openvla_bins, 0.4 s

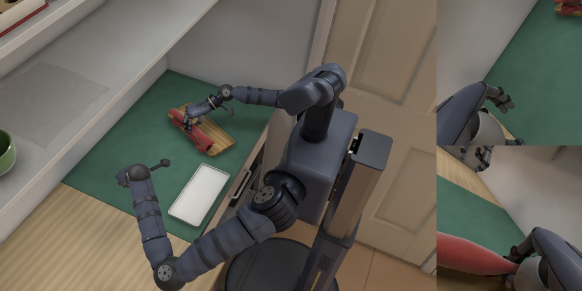R -125 -68 1746, -41 73 54, -81 -2 -59, 0, tips 14 33 124, 25 46 124, 6 46 125, -10 43 56, -22 42 51. L -290 149 1452, -2 67 74, 55 63 -55, 48, tips 15 -15 125, 23 -78 126, 6 -78 125, -10 -40 66, -22 -39 60. Base. Camera 2105, 2 -67 -74

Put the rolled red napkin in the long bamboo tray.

143 126 144 135 140 118 0 127 123 130 129 131 129 128 130 130 128 128 128 128 128 128 128 128 128 128 128 128 128 128 128 128 128 128 128 128 128 128 128 128 128 128 128 128 128 128 128
